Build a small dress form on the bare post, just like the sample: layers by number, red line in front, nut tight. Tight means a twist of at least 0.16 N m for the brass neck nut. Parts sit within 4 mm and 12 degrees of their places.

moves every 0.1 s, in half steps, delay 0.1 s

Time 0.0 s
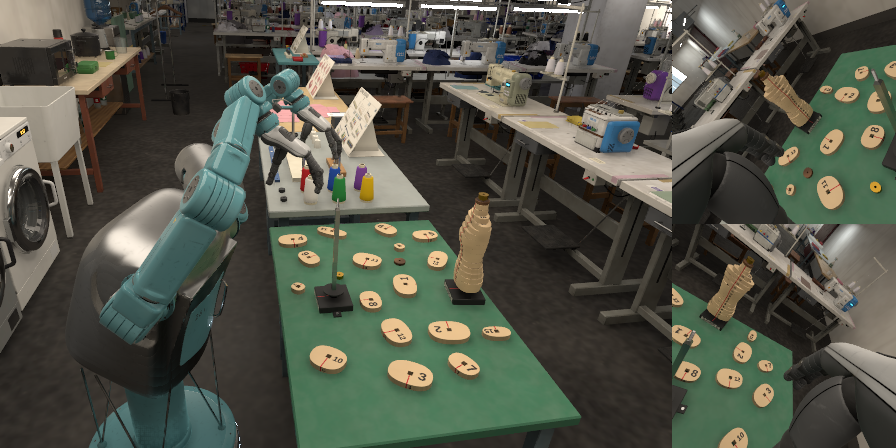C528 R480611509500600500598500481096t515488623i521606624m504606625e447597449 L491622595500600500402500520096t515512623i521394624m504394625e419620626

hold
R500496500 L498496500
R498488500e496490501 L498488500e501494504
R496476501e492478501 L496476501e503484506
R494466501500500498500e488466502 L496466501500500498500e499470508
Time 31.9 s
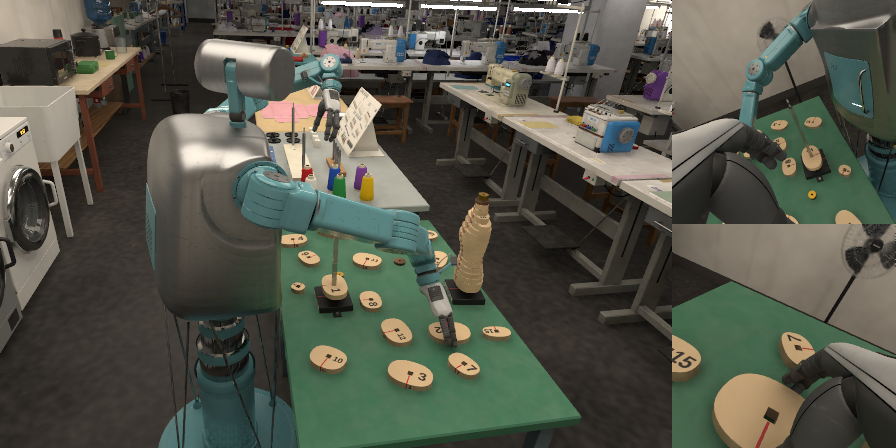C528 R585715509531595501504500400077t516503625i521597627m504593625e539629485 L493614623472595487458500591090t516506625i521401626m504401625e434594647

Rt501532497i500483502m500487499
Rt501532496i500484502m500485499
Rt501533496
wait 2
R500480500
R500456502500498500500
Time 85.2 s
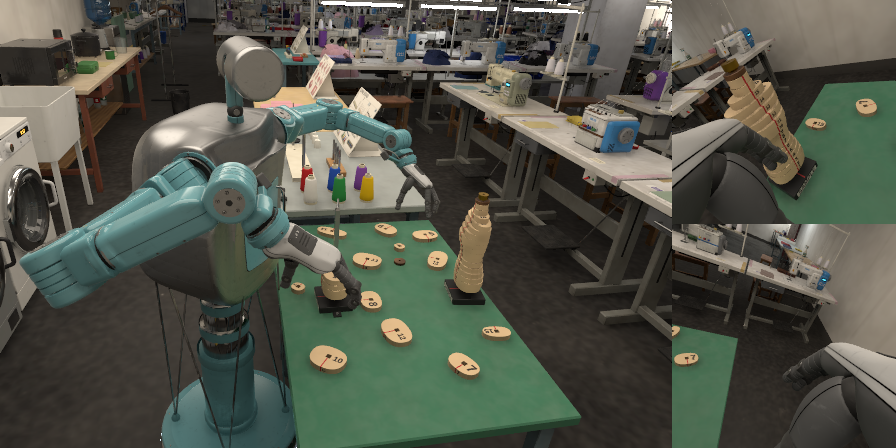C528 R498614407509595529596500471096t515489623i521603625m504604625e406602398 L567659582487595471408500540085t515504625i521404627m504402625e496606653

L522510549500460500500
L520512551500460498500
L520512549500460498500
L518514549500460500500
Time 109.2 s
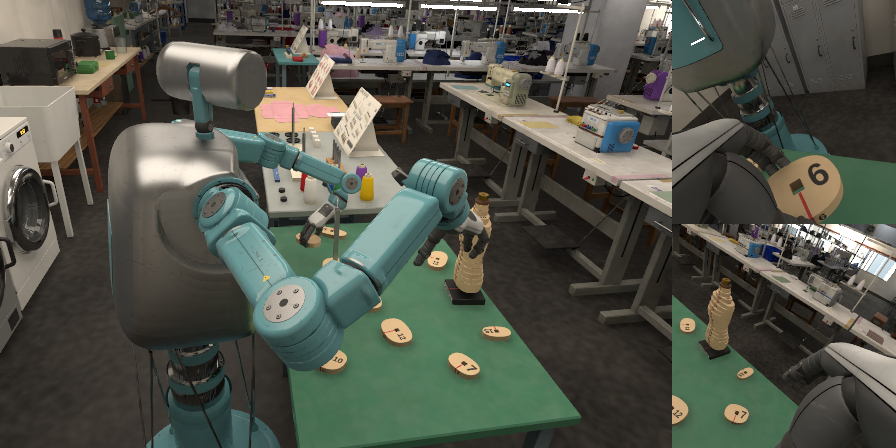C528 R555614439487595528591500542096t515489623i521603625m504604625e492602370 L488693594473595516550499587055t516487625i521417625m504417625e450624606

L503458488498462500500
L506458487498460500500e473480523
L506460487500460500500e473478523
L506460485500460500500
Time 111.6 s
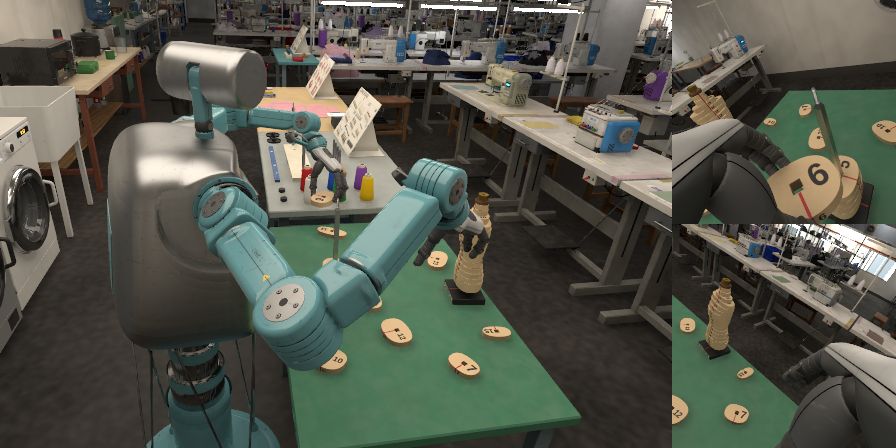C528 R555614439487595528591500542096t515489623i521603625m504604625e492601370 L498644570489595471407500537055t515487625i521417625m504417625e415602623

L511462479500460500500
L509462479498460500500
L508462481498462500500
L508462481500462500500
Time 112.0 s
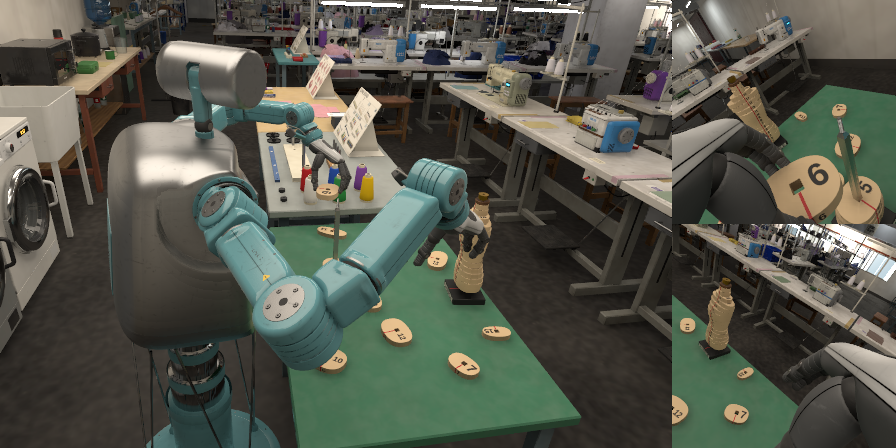C528 R555614439487595528591500542096t515489623i521603625m504604625e492601370 L500636566497595469400500510055t515487625i521417625m504417625e416598623

L508462481500462500500
L508464485500464500500
L505470489500470500500
L503484492500482500500
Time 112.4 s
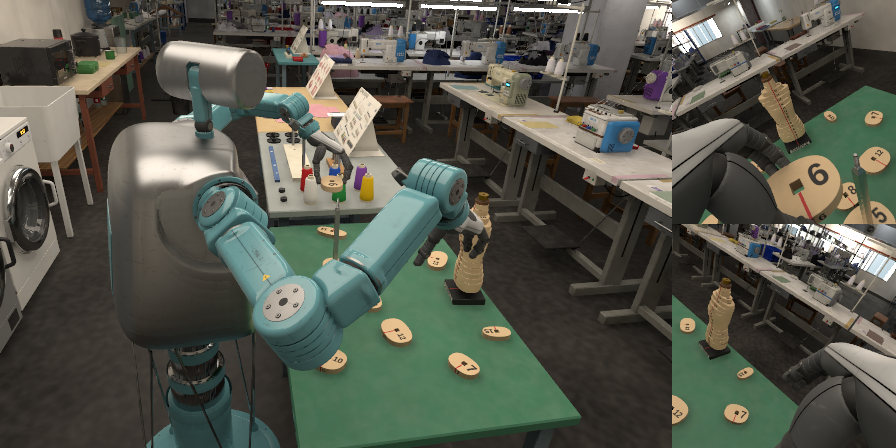C528 R555614439487595528591500542096t515489623i521603625m504604625e492601370 L502628563505595469401500484055t515487625i521417625m504417625e421593622

L501494496
hold
hold
Lt501467492
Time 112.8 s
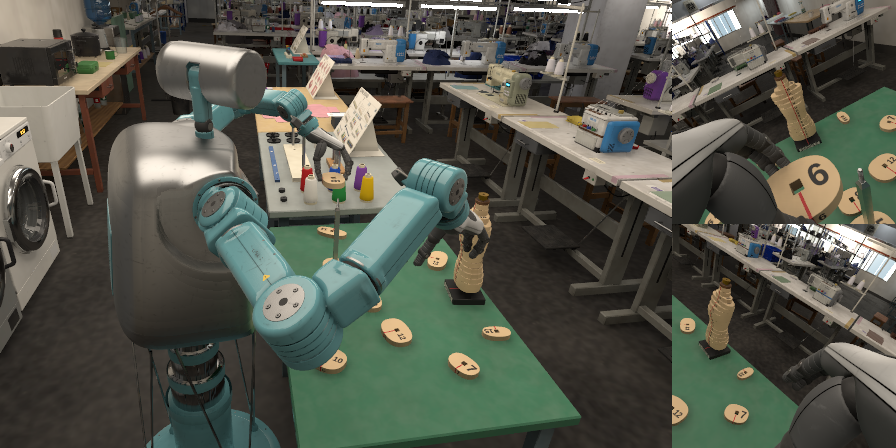C528 R555614439487595528591500542096t515489623i521603625m504604625e492601370 L502627562507595470402500478055t515487625i521417625m504417625e422593621

L504502486
L509502459500502500500e535488492
L514502439500504500500e554484485
L515502431e563486480
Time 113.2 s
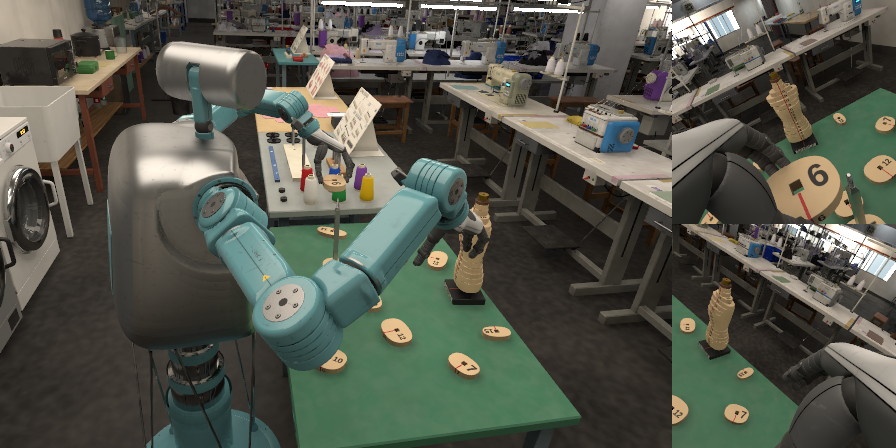C528 R555614439487595528591500542096t515489623i521603625m504604625e492602370 L504627555506595470402500480055t514487625i521417625m504417625e428591620

L511502441500502500500e555490481
L508506457e542494483
L505508472e525500491
L504512486e513502496
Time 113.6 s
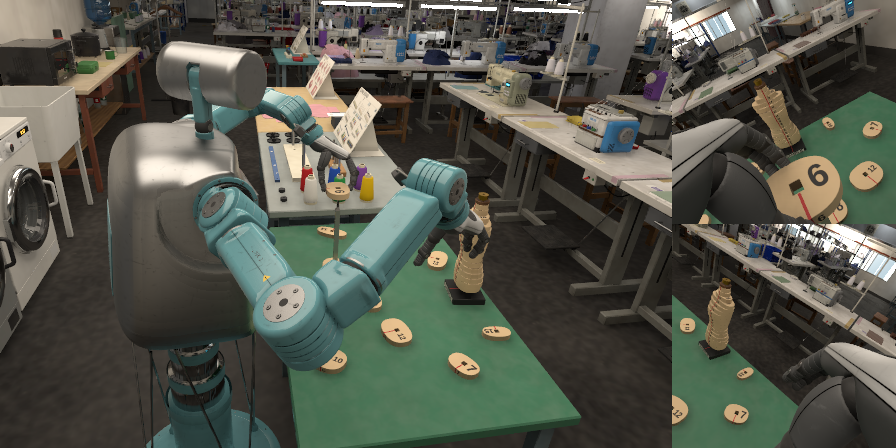C528 R555614439487595528591500542096t515489623i521603625m504604625e492602370 L506628545506595470402500481055t514487625i521417625m504417625e438590616

L501520494
L500530498
L500538500
L500538500
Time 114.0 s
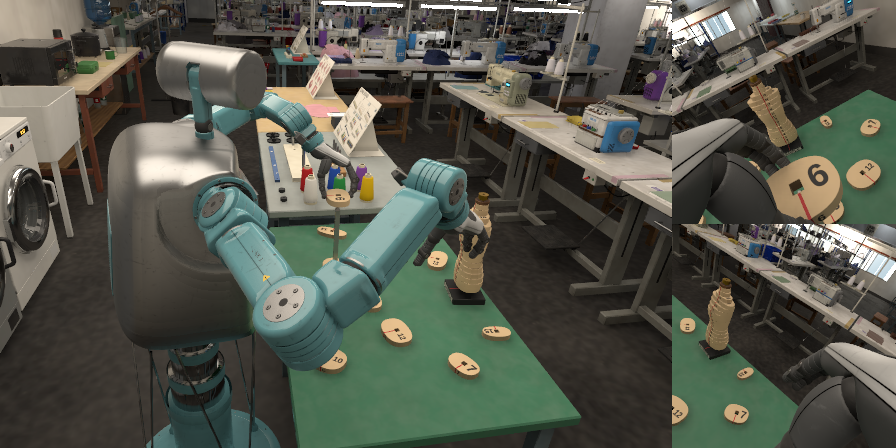C528 R555614439487595528591500542096t515489623i521603625m504604625e492602370 L506634544506595470402500481055t514487625i521417625m504417625e439593616

L498538500
L498538500
L500546502
L500558500
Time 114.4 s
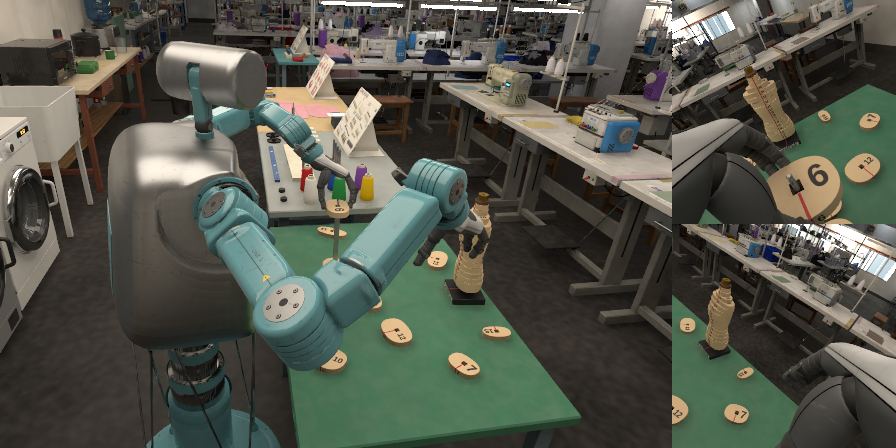C528 R555614439487595528591500542096t515489623i521603625m504604625e492602370 L506643544506595470402500481055t514487625i521417625m504417625e439598617

L500576500e502540500
L500594500e502550498
L500606500t504467492m501512498e501560496
L500610500e499564494
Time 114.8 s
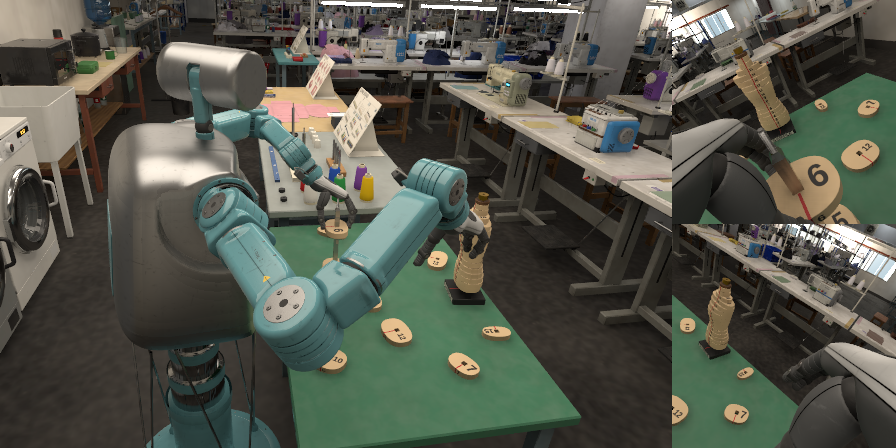C528 R555614439487595528591500542096t515489623i521603625m504604625e492602370 L506661544506595469402500481055t514487625i521417625m504417625e439608616

L500602502
L498586500
L500564500
L500544500
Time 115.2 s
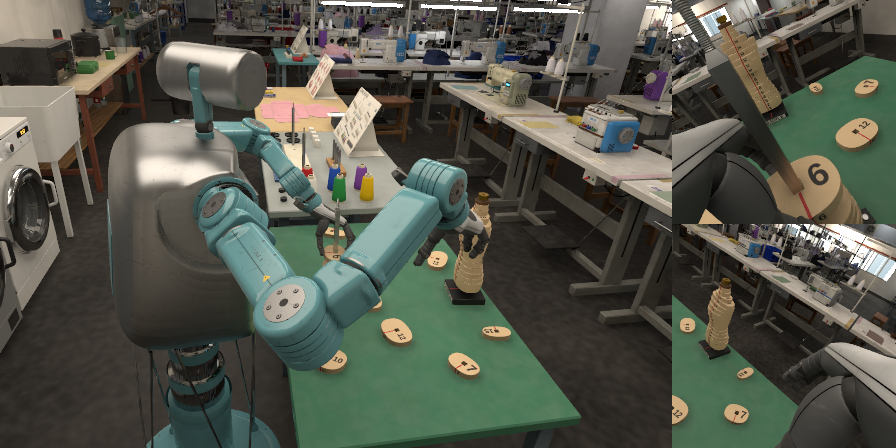C528 R555614439487595528591500542096t515489623i521603625m504604625e492602370 L506679544506595469402500481055t515487625i521417625m505417625e439619614

L500528500
L500518500
L500512500
L500506500
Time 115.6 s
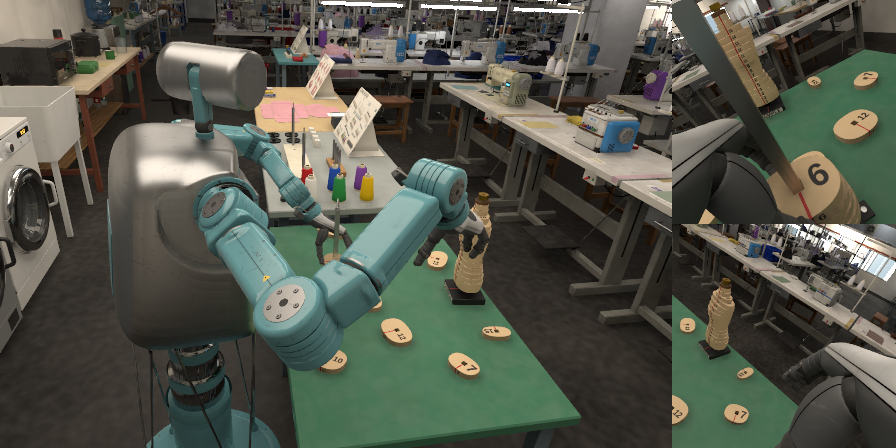C528 R555614439487595528591500542096t515489623i521603625m504604625e492602370 L506684544506595469402500481055t515487625i521417625m505417625e438622614

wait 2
Lt501483498i499512499m500506499
Lt500499500i500500501m500501500
Lt500501500i500499500m500499500
Lt500501500i500498500m500498500
Lt500501500i500498500m500498500
L500502500t500502500i500498500m500497500
Lt500510499i500492500m500492500
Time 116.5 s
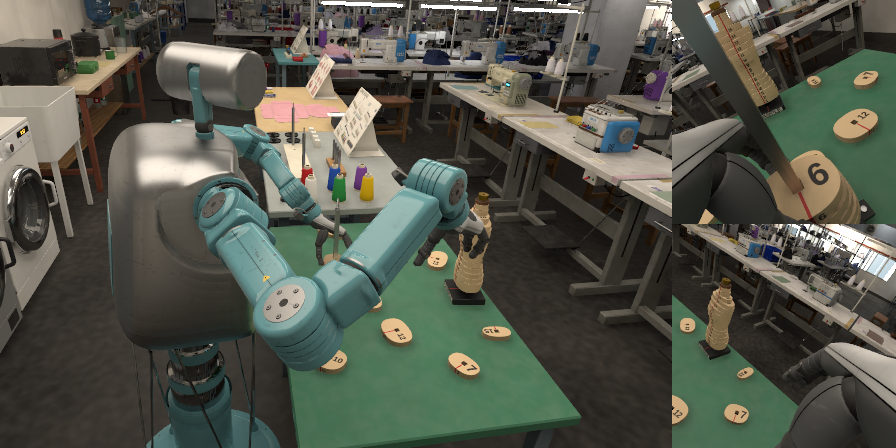C528 R555614439487595528591500542096t515489623i521603625m504604625e492602370 L506684544506595469402500481060t515490625i521414626m505415625e438622614

Lt500512499i500490499m500489500
Lt500509500i500493500m500493500
Li500499500m499498500
Li500501500
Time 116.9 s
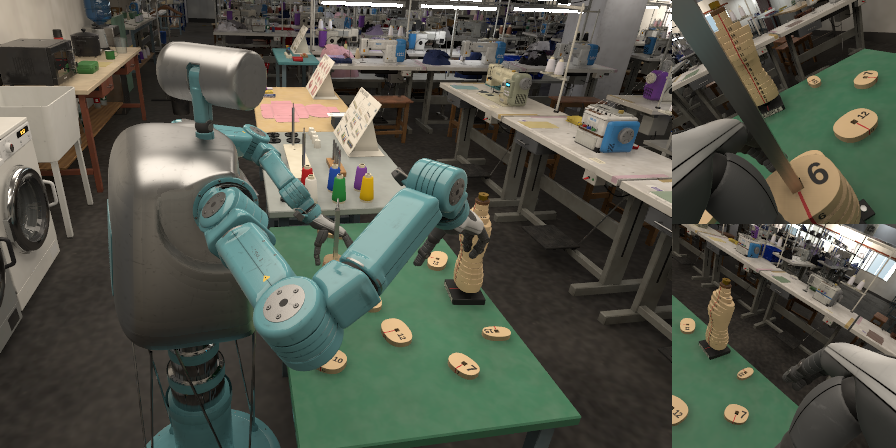C528 R555614439487595528591500542096t515489623i521603625m504604625e492602370 L506684544506595469402500481081t515501624i521405625m505405625e438622614

hold
L499490508
L496472520
L493456537t500499500e473456523
L491446557
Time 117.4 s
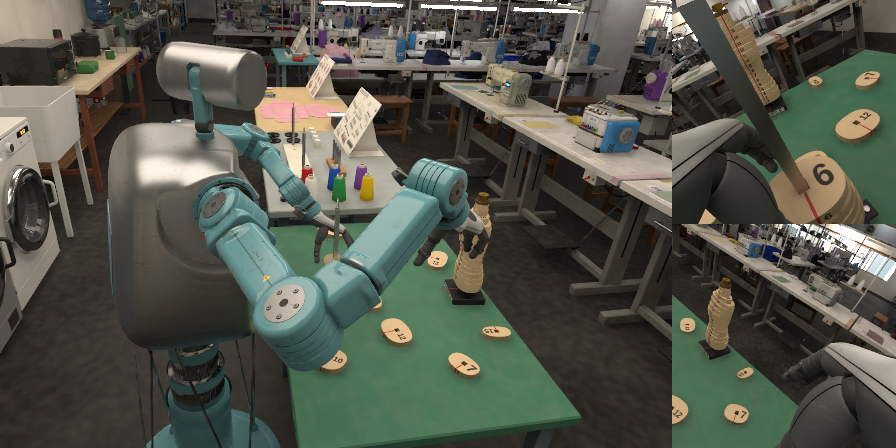C528 R555614439487595528591500542096t515489623i521603625m504604625e492602370 L505681547506595469402500481080t515501625i521406625m504406625e435618616

L495434568500496500500
L504420565500488502500
L515408554500484502500
L523400543500482500500e487446506
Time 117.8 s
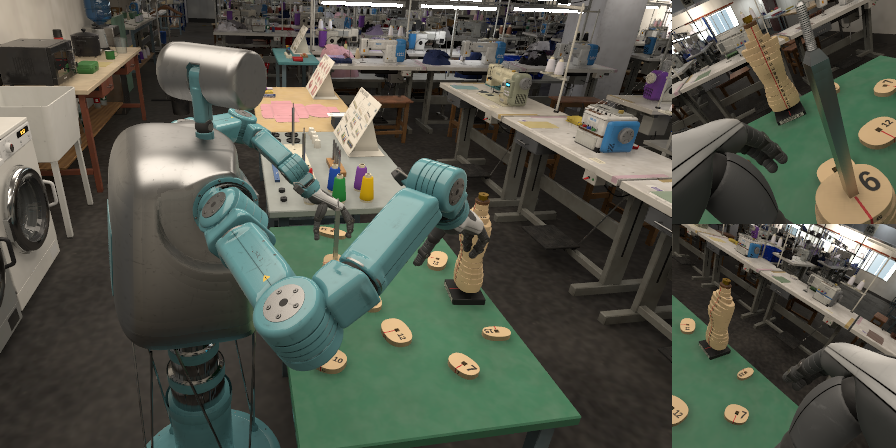C528 R555614439487595528591500542096t515489623i521603625m504604625e492602370 L505666560508595470403500475079t515500625i521406625m504406625e426607621

L530396534500482500500e504444501
L535396525500482500500e517446496
L539398513500482500500
L544398502500482500500
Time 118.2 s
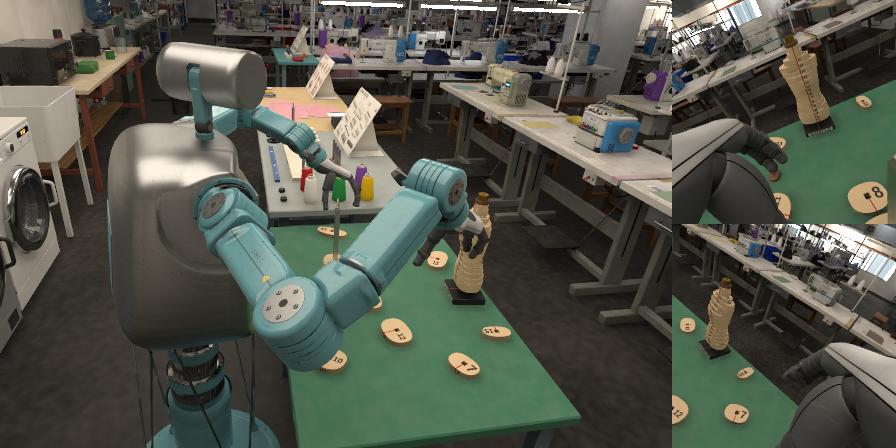C528 R555614439487595528591500542096t515489623i521603625m504604625e492602370 L512645567512595471407500463079t515500625i521406625m504406625e429596620

L543408491502482500500
L541424479502484500500
L536444472500488500500
L530462470500490500500
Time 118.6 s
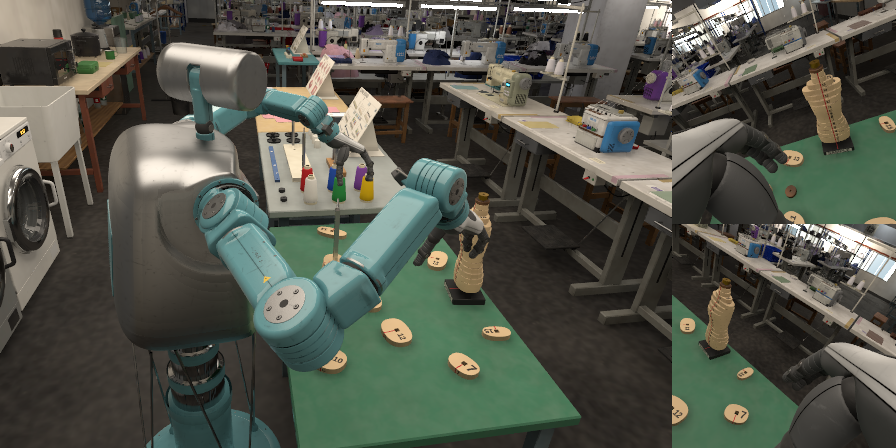C528 R555614439487595528591500542096t515489623i521603625m504604625e492602370 L521627564515595473412500452079t515500625i521406625m504406625e439588615

L521476476
Le513486490
L502498498
hold
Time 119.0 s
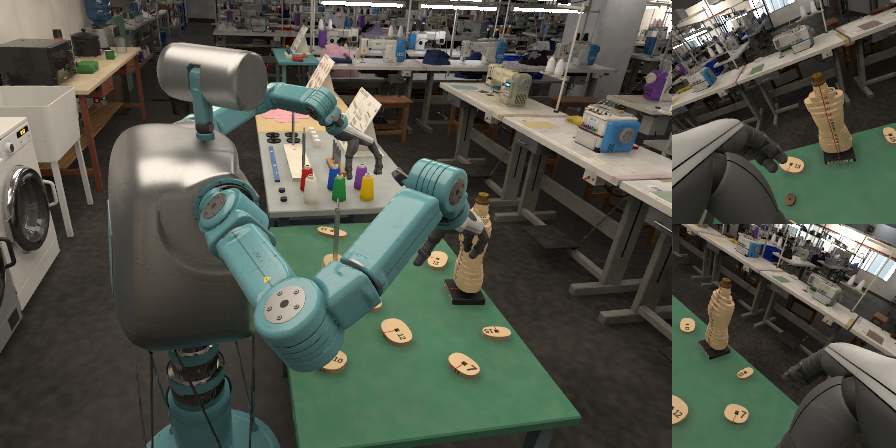C528 R555614439487595528591500542096t515489623i521603625m504604625e492602370 L524622560516595474414500449079t515500625i521406625m504406625e443585613

hold
hold
hold
B500499496
B500496486
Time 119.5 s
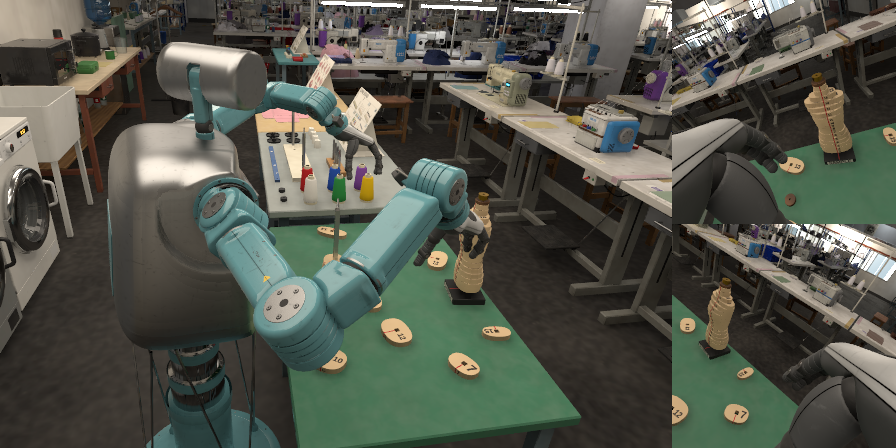C528 R555614439487595528591500542096t515489623i521603625m504604625e492602370 L524623560516595473414500449079t515500625i521406625m504406625e444585612

B500491471
B500486456
B499482445
B499479436
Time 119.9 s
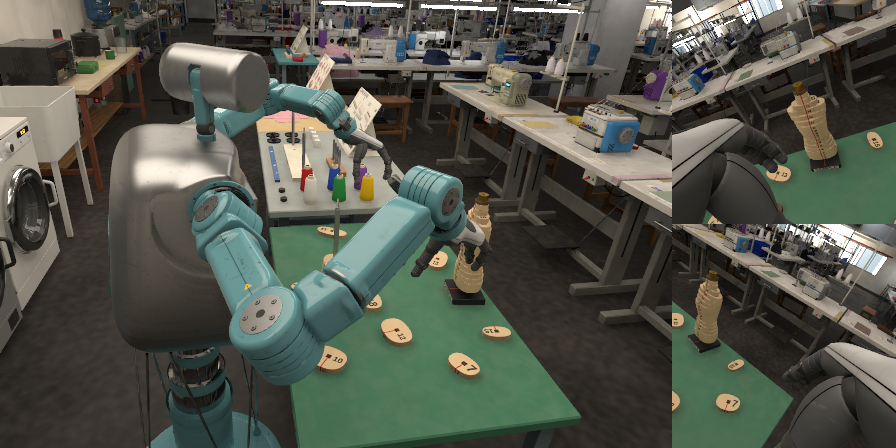C528 R551614421490595529595500533096t515489623i521603625m504604625e479602357 L533623545513595472409500458079t515500625i521406625m504406625e461585603

B499478430
B499478428
B498478431
B498479436
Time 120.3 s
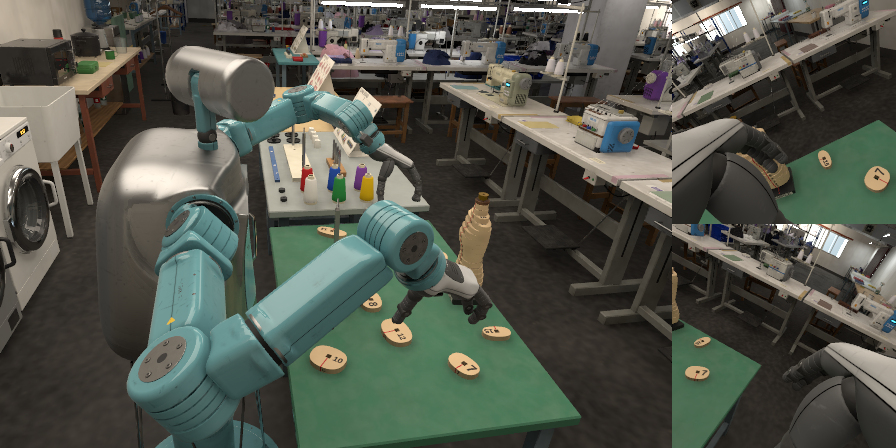C528 R538614385496595531599500512096t515489623i521603625m504604625e454602338 L546623510507595470402500478079t515500625i521406625m504406625e488585582

B499482444
B500486455
B500491469
B500496484
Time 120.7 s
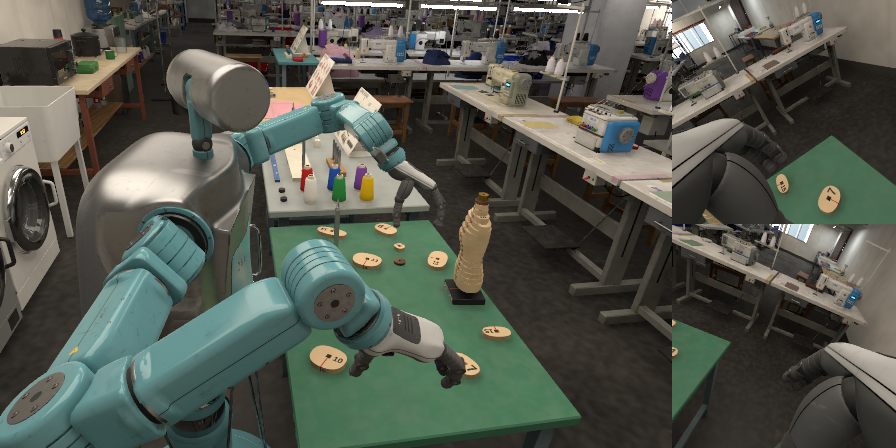C528 R523614360501595531600500496096t515489623i521603625m504604625e435602328 L551623483502595469400500494079t515500625i521406625m504406625e503585565

hold
hold
hold
hold
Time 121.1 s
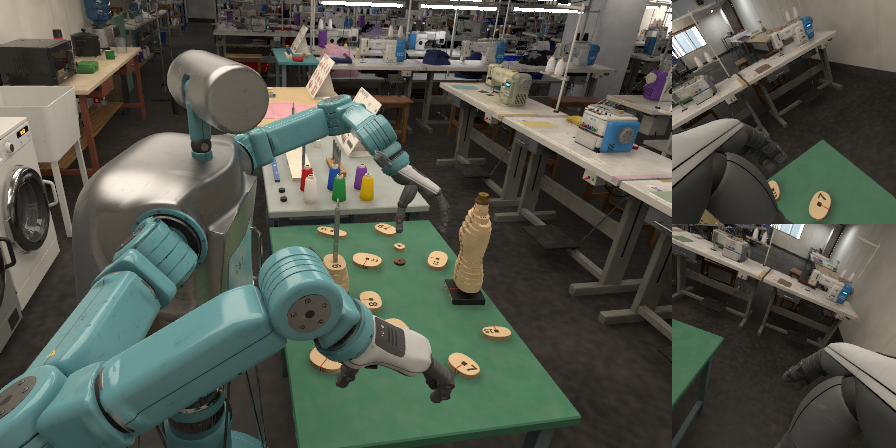C528 R521614359502595531600500495096t515489623i521603625m504604625e434602328 L551623481502595469400500495079t515500625i521406625m504406625e504585565

L502502498
L513518496500496500500
L527536491500490500500
L542554485500486500500
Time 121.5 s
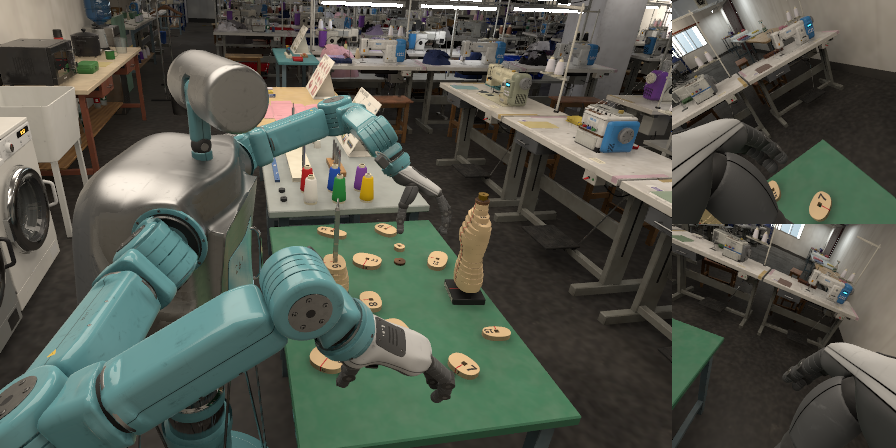C528 R521614359502595531600500495096t515489623i521603625m504604625e434602328 L553625480502595469400500494079t515500625i521406625m504406625e505586563

L552568484500482500500
L558578485500480500500
L562584486500478498500e528536453
L562588488500478498500e527540449
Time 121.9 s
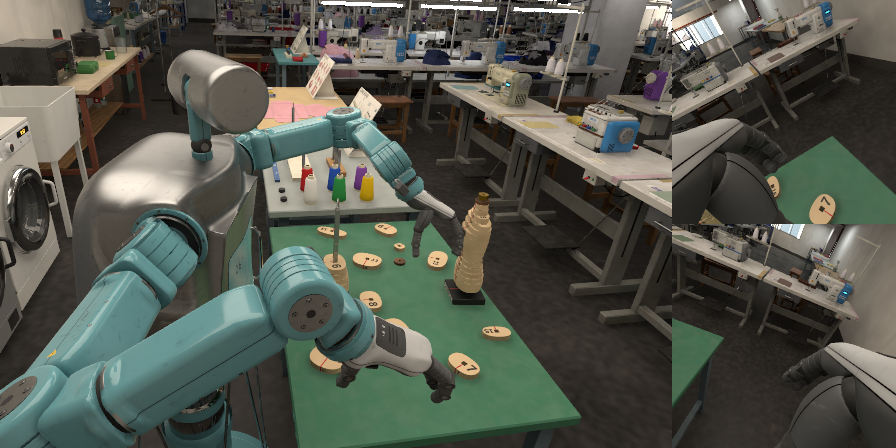C528 R521614359502595531600500495096t515489623i521603625m504604625e434602328 L564639477505595470402499481079t515500625i521406625m504406625e511594554

L560592491500476498500e522546452
L555594497500476500500e518550454
L550596500500478498500e514552455
L548598504500478498500e510556455
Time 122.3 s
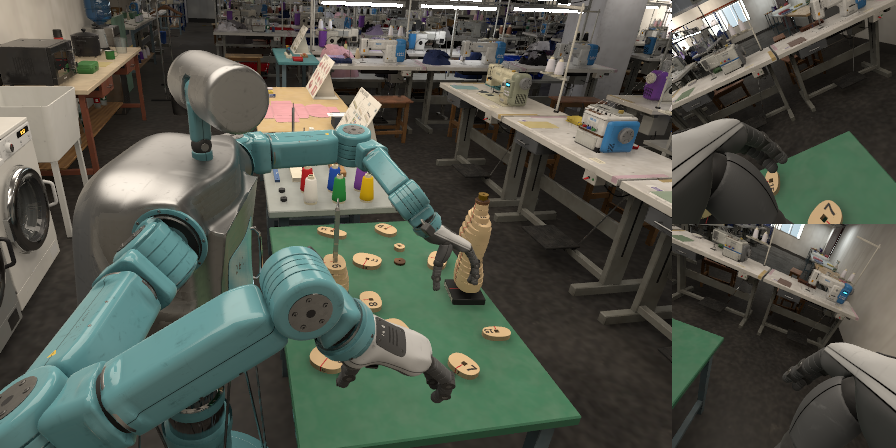C528 R521614359502595531600500495096t515489623i521603625m504604625e434602328 L576658475510595471406499465079t515500625i521406625m504406625e515604544

L541602507500476498500e506558454
L535604510500476498500e504560454
L529606512500478498500e500560454
L523606511500478498500e494562453
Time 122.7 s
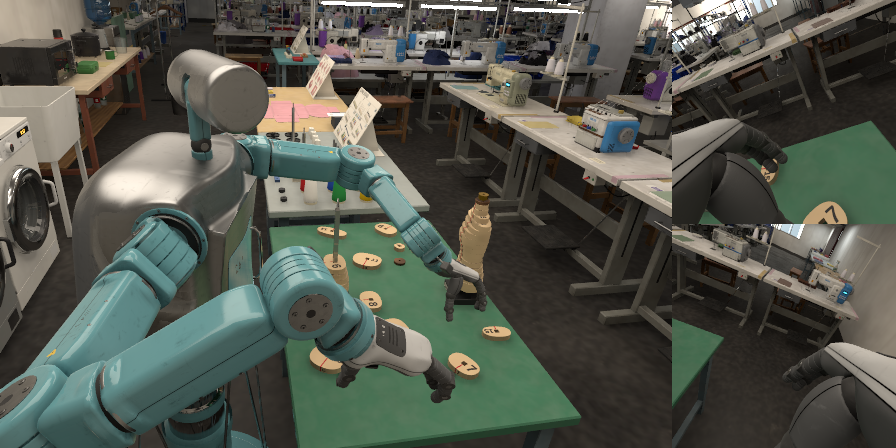C528 R521614359502595531600500495096t515489623i521603625m504604625e434602328 L585680477515595474413500450079t515500625i521406625m504406625e516616535

L517602510500478498500e490560448
L511592507500484500500
L507580507500490500500
L503564504
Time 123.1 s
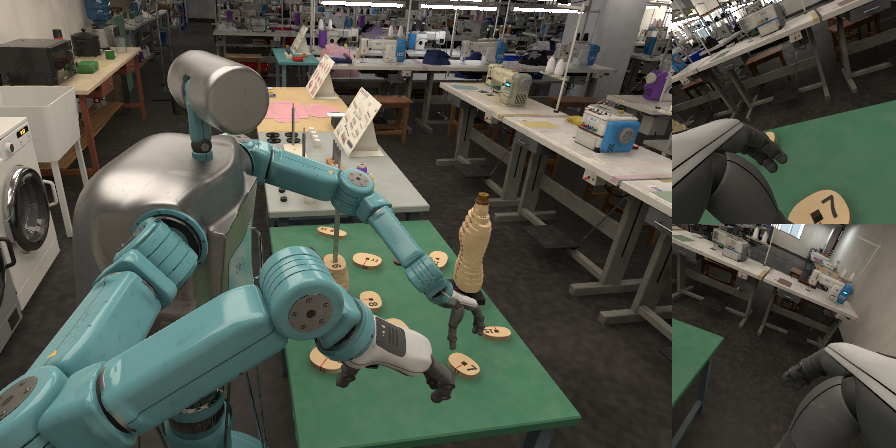C528 R521614359502595531600500495096t515489623i521603625m504604625e434602328 L588700478518595476420499440079t515500625i521406625m504406625e514627525

L502548502500498498500
L500526500
L500510500
hold
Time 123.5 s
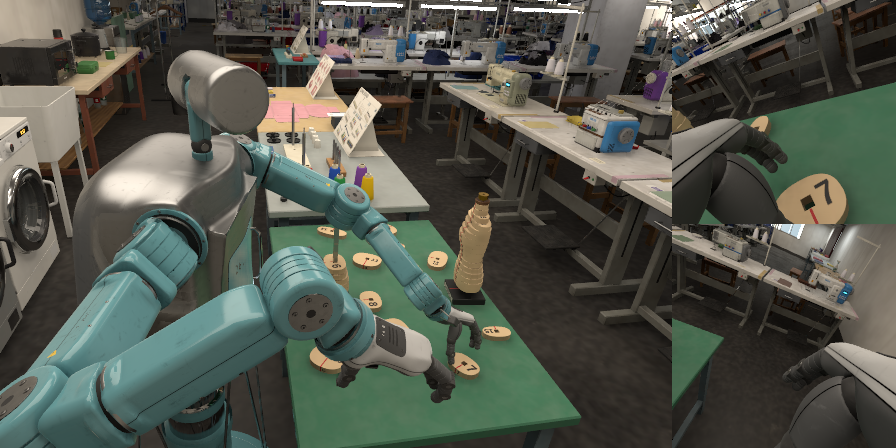C528 R521614359502595531600500495096t515489623i521603625m504604625e434602328 L588708479519595476421500439079t515500625i521406625m504406625e512632521

hold
hold
L500506498500504500500
L501516496500506500500
L500526498500506500500
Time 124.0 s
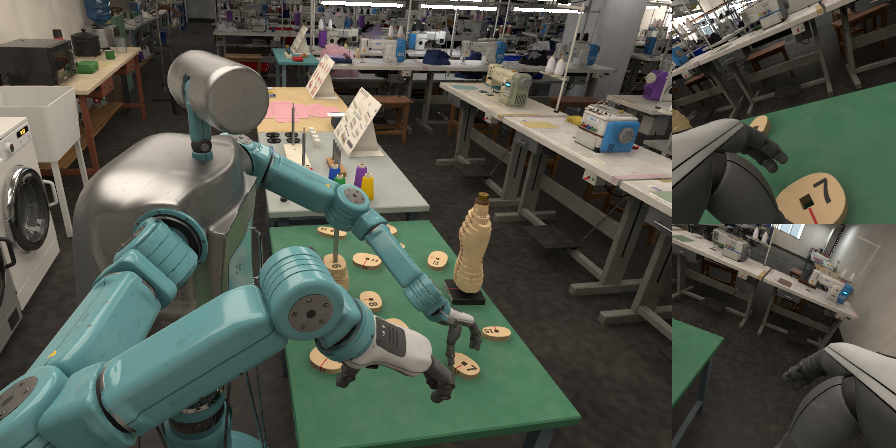C528 R521614359502595531600500495096t515489623i521603625m504604625e434602328 L589709479518595476420500440079t515500625i521406625m504406625e512633521

L500530498t500498500i500503500m500503500
L500526500t500496500i500505500m500505500
L500518500i500506500m500505500
L500510500t500496500m500504500
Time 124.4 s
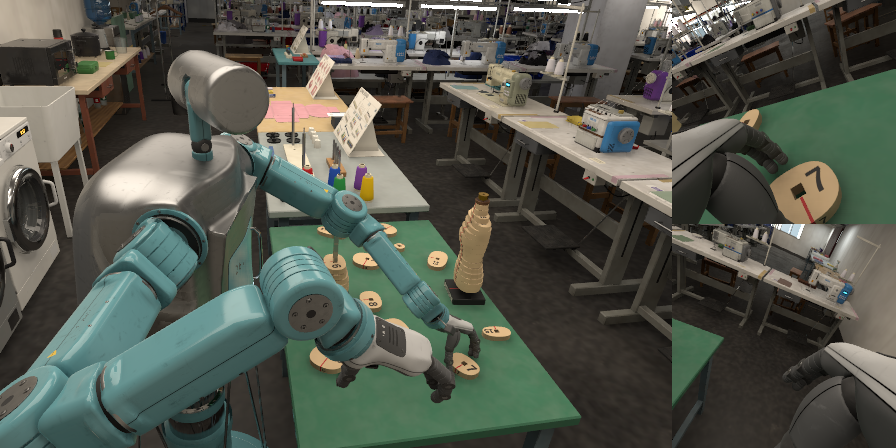C528 R521614359502595531600500495096t515489623i521603625m504604625e434602328 L589715479518595475419500442073t515498625i521409625m504409625e510636518

Lm500501500
Lt500490500i500506500m500504500
Lt500484500i500511500m500507500
Lt501474497i500518499m500511499
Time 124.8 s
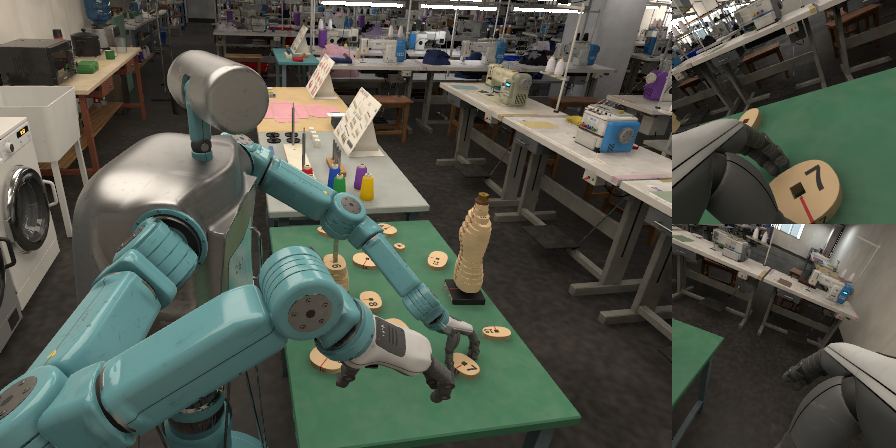C528 R521614359502595531600500495096t515489623i521603625m504604625e434602328 L589715479518595476419501442063t515491625i521415625m504411625e510636517

Lt502470494i500521497m500514498
Lt502472494i499522497
Lt503470492i499526495m500512499
Lt503470492m500512499
Lt503469492
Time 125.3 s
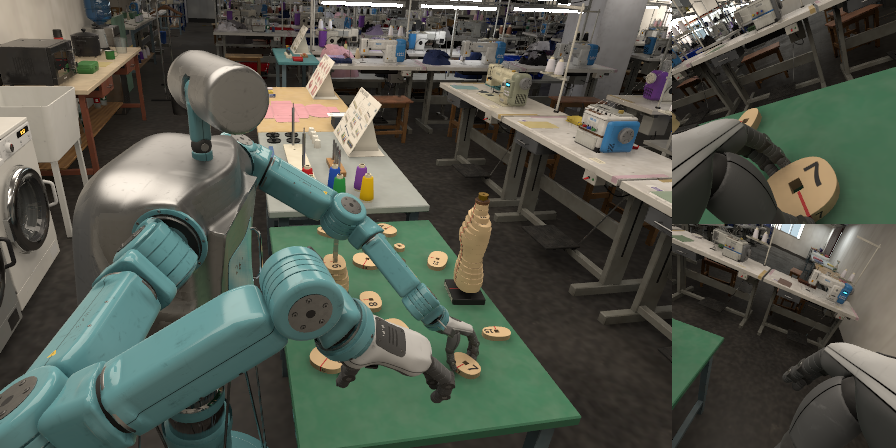C528 R521614359502595531600500495096t515489623i521603625m504604625e434602328 L589715479518595476419501442052t515485624i521418625m504418624e510636517

hold
hold
hold
L498482500
L496458498e516468530
